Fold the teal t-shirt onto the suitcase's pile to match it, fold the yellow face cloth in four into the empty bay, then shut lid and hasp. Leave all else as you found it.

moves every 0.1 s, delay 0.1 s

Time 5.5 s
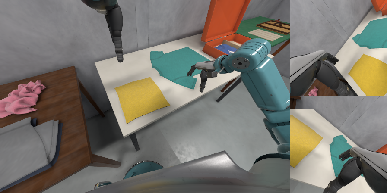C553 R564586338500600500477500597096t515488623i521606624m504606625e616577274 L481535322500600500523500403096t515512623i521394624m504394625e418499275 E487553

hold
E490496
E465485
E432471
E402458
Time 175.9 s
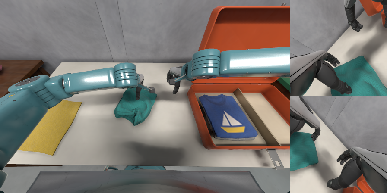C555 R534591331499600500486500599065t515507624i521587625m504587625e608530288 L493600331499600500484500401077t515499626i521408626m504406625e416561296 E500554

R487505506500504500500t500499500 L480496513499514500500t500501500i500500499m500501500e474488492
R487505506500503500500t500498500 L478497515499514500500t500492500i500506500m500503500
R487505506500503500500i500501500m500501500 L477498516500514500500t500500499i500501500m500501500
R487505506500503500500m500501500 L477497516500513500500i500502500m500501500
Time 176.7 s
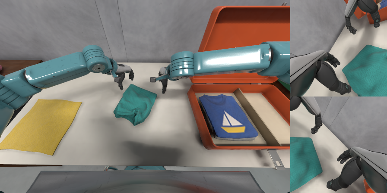C555 R523595336500600499496501600070t515504624i522589625m504590625e595532296 L474597344499600500446499416071t515497625i521412626m504410625e397554288 E500554

R491503504500503500500t500499500i500501500m500501500 L481499513500509500500i500499499
R493502503 L483499512501508500500t500502500i500498500
R494502502500501500500 L485500510500506500500
R497502502 L491500506500504500500
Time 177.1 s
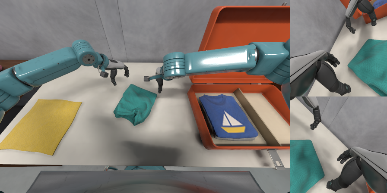C555 R519596338500600500500500600071t515504624i522590625m504590625e590533298 L466596349500600500435500424073t515497624i521409625m504409625e394552286 E500554

L497500503
hold
L500500500
Ri499499500m500499500 Lt500499500i500501500m500501500
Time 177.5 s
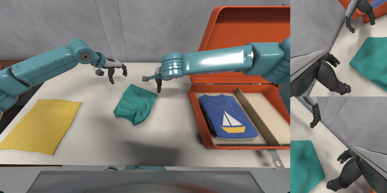C555 R518597338500600500500500600072t515504624i522590625m504591625e589534299 L464597351500600500433500426073t515497625i521409625m504409625e393552286 E500554

R499501500500501500500 L504501500t500497500i500502500
R497502500499502500500t500501500i500498500m500498500 L508502500499500501500t500500499i500501500
R496504499499502500500t500504500i500497500 L512504500t500497500i500502500m500502500
R495505499498503501500t500501500i500499500 L515505501499500501500t500487500i500509500m500506500e511498509
R495506499498503501500t500503500i500497500m500499500 L517506501499500501500t500497500i500503500m500504500
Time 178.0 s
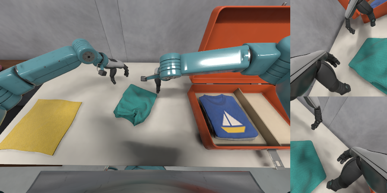C555 R517598338500600499502501600069t515505624i521588625m504589625e588534299 L467597351499600499432499426070t515496624i521410625m504410625e396552287 E500554

R494506499498503500500t501514500i500490500m500494500 L518506501499500502500t500491500i500505500m500503500
R494507499498504500500t500503500i500496500m500496500e490501503 L518508501498500502500t500502500i500501500m500502500
R495508499498504500500t500508500i500494500m500496500e490501503 L518509501498500502500t500501500
R495510498498504500500t500499500i501500500m500499500 L517510501498500501500t500499500i500501500m500501500
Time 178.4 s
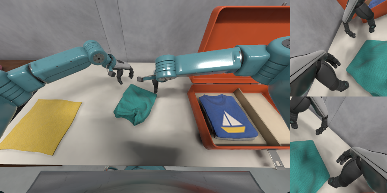C555 R515601338499600496508504600054t515513625i521581625m504585625e584536300 L474600351497600497433496426056t515487625i521417625m504415625e402553291 E500554

R496511499497504500500t500502500i500497500m500499500 L515510501498500501500t500490499i500506500m500503500
R496510500497504501500t501514498i500490499m500494499 L513510500498500502500t500497500i500504500m500504500
R497510500498504501500t500503500i500497500m500496500 L510511500t500498500i500504500m500505500
R498511500498504500500m500495500 L506512500499500502500i500501500m500502500
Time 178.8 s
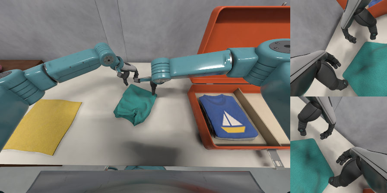C555 R513605337498600492513508599048t515517624i521577625m504582625e581538301 L481604352494600494433492426048t515483624i521421626m504418625e408554295 E500554

R499512500498503500500 L503512500t501491499i500506499m500502499
R500512500 L501512500499500501500t500501500i500501500m500501500
R500513500499501500500 L500512501t500502500m500502500
R500513500 L500512500
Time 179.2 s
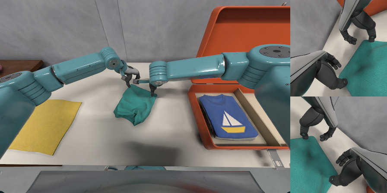C555 R513610337497599489518511598045t515517625i521577625m504578625e579541302 L482610352492599492433489427042t516480624i521425625m504421625e411556295 E500554

R500512500 L500512500
R500511500 L500511500499500500500
R500510500 L500510500
R500509500499500500500 L500509500
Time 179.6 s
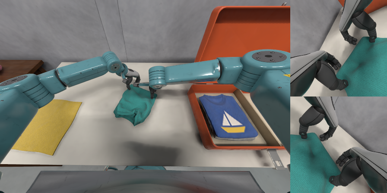C555 R512615337497599489518512598045t515517625i521577625m504577625e578544302 L482614352492599492433488427046t515484624i521423626m504422625e412559295 E500554

R500508500 L500508500500500501500
Re499499500 L500505500
Rt500499500
L500501500
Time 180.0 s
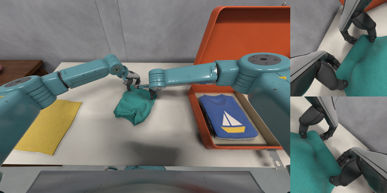C555 R513618337497599488518513598045t515517625i521577625m504577625e578546302 L482618352491599491433487427046t515484624i521423626m504422625e413560295 E500554

hold
R500501500
hold
R500501500501500500500t500500499m500499500 Lt500498500i500501500
R500501500502500500500 L500501500501500499500t500494500i500504500m500502500
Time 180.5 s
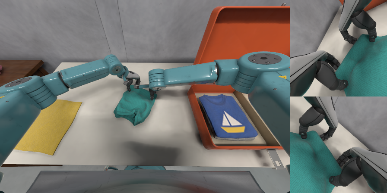C555 R512618337497599488518512598045t515517625i521577625m504577625e578546302 L482618352491599491433487427046t515484624i521423626m504422625e413560295 E500554

R500502499502500500500t500502500i500499500 L500501500502500498500t501488499i500508499m500504500
R500502499502500500500t501509500i499494500m500498500 L499501500502500498500t501482497i500512498m500506499
R500501500502500499500t501516498i499490498m500496499 L499501500502500498500t501484497i500510498m500506499
Rt502519497i499488498m500494499 Lt501491498m500505499
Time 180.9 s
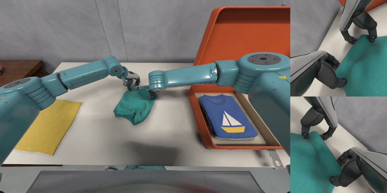C555 R512618337497599490518510598042t515518624i521575625m504576625e578546302 L482618352493600493433490427031t515475624i521431625m504426625e412561294 E500554

R500502500501500500500t501517496i500490498m500494499 Lt500498500i500502500m500503500
Rt501509498i500495499m500495500 L500501500t500504501i500498501m500500501
R501501499t500502500i500498500 L499501499t500508502i500495502
R500501499t500498501i500501501 Lt500509502i500494501m500498501
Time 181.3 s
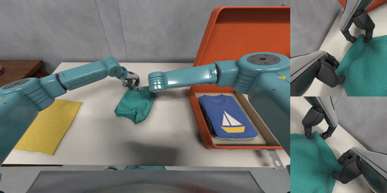C555 R512618337497600492518509598017t516534622i521564623m504569624e578546302 L482618352494600494433492427022t516469623i521434624m504430625e411561294 E500554

R500501499 L498502498i500497501m500500501
R499502498501500500500t499496502i500502501m500500501 Lt499506501i500499500m500501500
R499501497t499493502i501502501 L498501498t500501501m500501500
R499501496t499492502i501502501 L497501498500500499500t500494499i500504499m500502499
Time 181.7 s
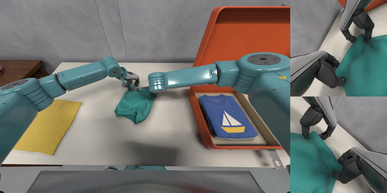C555 R512618336497600493518508598020t516533623i521566625m504568625e578546302 L482618351494600494433492427029t515474624i521430625m504430625e410561293 E500554

R500502497t499494501i501500500m500498500 L497502497t501488497i500508498m500504498
R500502497500500499500t499495501i500499500 L497502497t501483495i500512497m500506498
R500502497 L498501498501500500500
R499502497t499495501 Lm500503500
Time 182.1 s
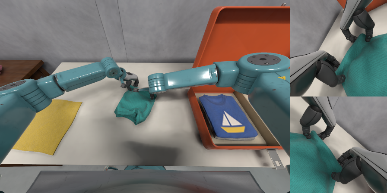C555 R512618335498600493518507598023t516529623i522567625m504567625e578546302 L481618350495600494433492427015t516465622i521437624m504434624e409561293 E500554

Lt500497500i500502500
Rt499495502 Lt500501501i500500501m500500501
Lt500503502
Lt500503502i500500501
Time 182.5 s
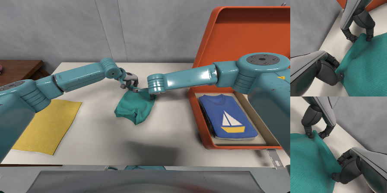C555 R512618335498600493518507598024t515528624i521567625m504567625e578546302 L481618350495600495433493426009t516461622i521438624m504436624e408561292 E500554

Rt499495501 Lt500504501
Lt499503501m500501500
Lt499504501i499500500
hold
Li500499500
Rt500495500 Lt500503501
hold
Rt500499500i500498500m500499500 Lt500504501
R500502498501500500500t500504499 L499502499500500499500t500505501i500499500m500499500
R500502498502500500500t501511497i500494498m500497499 L499502499501500499500i500500501m500500501
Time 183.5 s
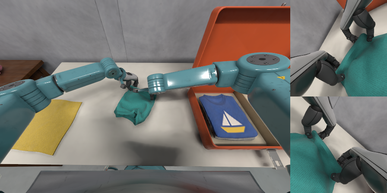C555 R512618335498600493518507598025t515527624i521566625m504567625e578546302 L481618350495600495433493426013t516465623i521437625m504436625e408561292 E500554

R500502498502500500500t501517495i499490497m500495498 L498501499501500499500t499505501
R500502499502500499500t502517495i499490497 L498501499501500499500t500503501m500499500
R500502499502500499500m500497499 L498502499501500499500t500496499i500505498m500502499
Ri500494498m500497499 L498502499502500499500t501489497i500510496m500504498
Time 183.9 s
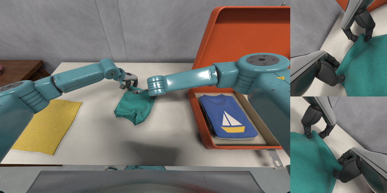C555 R512618334498600496518505598009t516538622i521560624m504563624e578546302 L480618350497600497432495426016t515467623i521436626m504436625e407562292 E500554

R500502499502500500500t501509497i500493498 Lt501485495i500512496m500506498
R500502499502500500500 L499501499501499499500
R500502499502500500500t501509497 L499501499501499498500i499507498
R500501499502500499500m500497500 L498501499501500498500m500503499
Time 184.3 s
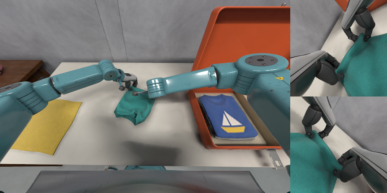C555 R512618334498600498518502598007t516539621i521560624m504562624e577547302 L480618349498600499433498426005t516461622i521442624m504440624e405562291 E500554

Rt501510497 L499501500502500499500t501489496i499508497
R500502499501500499500i500492498m500496499 L499501500502500499500
R500502498502500500500 L498501499
R500502498502500500500t501510497 L498501499501500499500
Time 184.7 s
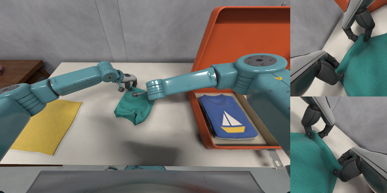C555 R512618333499600501518499598006t516539622i521560624m504562624e577547302 L480618349500600501433501426004t516460622i521442624m504440623e404563289 E500554

Ri499491497m500496499 L499501499501500499500
R500502498501500499500i499490497 L499501500501500499500
Rt501510497m500495499 Lt501489496
Rt501511496 L499501500
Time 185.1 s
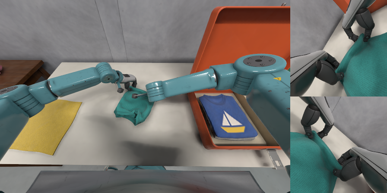C555 R512618333500600503518497598006t516540622i521560625m504561625e577547302 L479618349501600503433503426004t516460622i521442624m504440623e403563289 E500554

Rm500495498
Ri499489496
Rm500495498
Lm500503499
R500501500 L499500500
R500497499 L499497500
R500494499 L498493499501500499500
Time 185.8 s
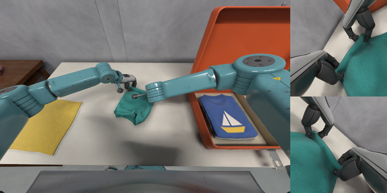C555 R511618333500600504518496598005t516540622i520560625m504561625e577547302 L479618348501600503433503426004t516460622i521441624m504440624e403563288 E500554

R499491499501500500500 L498490499
R499489498e499492501 L499489498
R499488498e498490502 L499487499
R499487499501500499500 L498486498501500500500e495491501
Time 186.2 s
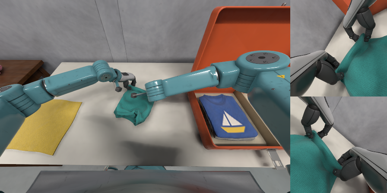C555 R511614332500600505518496598005t516540622i520560625m504560625e577545302 L479613348502600504433504426004t516460622i521441624m504440624e401562288 E500554

R498486498 L498486498
R498484497 L498485498501500499500
R498484497501500499500 L498484498501500499500
R498484497 L498483497
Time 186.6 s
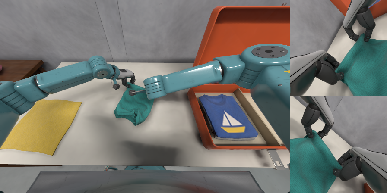C555 R510607331501600506518494598005t516540622i520560625m504560625e576541303 L478607347503600505433506426004t516460622i521441624m504440624e399559288 E500554

R499483497501500499500 L498483497501500500500
R499482497 L499482497501500499500
R499481496501500500500 L499481496501500499500
R500480496502500499500 L499481495501500500500
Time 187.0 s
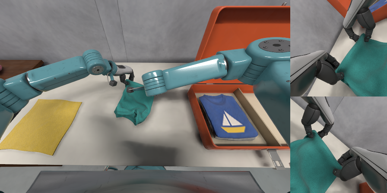C555 R510600330502600507518493598005t516540622i520560625m504560625e576537303 L477599346504600507433508426004t516460622i521441624m504440624e397556287 E500554

R500480495502500499500e499486500 L500480495502500500500
R500481495501499499500e500485499 L500480494502499499500
R501480495501498499500e502486499 L499480493501498499500
R501479495502498499500e503488499 L499479492501497499500
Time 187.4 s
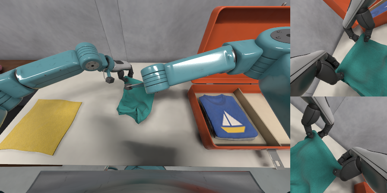C555 R510591328503600510517490598005t516540622i520560625m504560625e576532303 L477591343505599509434510426004t516460622i521441624m504440624e395553287 E500554

R501479495502497499500e503488498 L499479491501497499500
R501479495501496499500e504486497 L499478491502497499500
R501479494501496499500 L499479490502496500500
R501479495501496499500 L499480490501495500500
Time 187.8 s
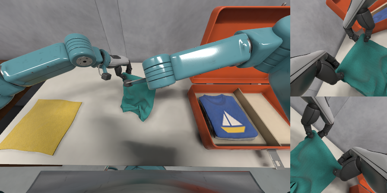C555 R510582326503599512512487599005t516540622i520560625m504560625e578527302 L477582340506599512437513423004t516460622i521441624m504440624e393549286 E500554

R501478496502496500500 L499479490501495499500
R501479496502495500500 L499478490502495499500
R501479497502495499500 L499479491502495500500e497487500
R501479497501495499500 L499479492501496500500
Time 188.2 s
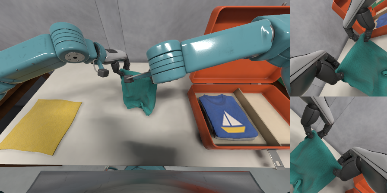C555 R511573324503599515505485599005t517540622i520560625m504560625e580522300 L476573335506599515444516419004t515460622i521441624m504440624e392546286 E500554

R501479498501495500500 L499479493501496500500
R502479499502495500500 L499479493501495499500
R502480500502495499500 L500480494501495499500
R502480500501496499500e509486494 L501480494501495500500
